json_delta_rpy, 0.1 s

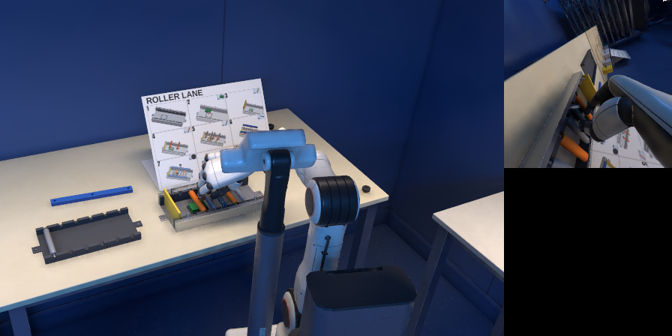R 506 199 48, 47 27 -84, -28 95 15, 5, tips 21 48 176, 22 86 178, 10 63 93, -15 60 83, -31 58 76. Base. Camera -849 386 1054, 81 -19 -55, -18 -98 7

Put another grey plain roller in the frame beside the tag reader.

{"arm": {"position": {"x": 0.0, "y": 0.3, "z": 0.6}, "grip": 0.09}}
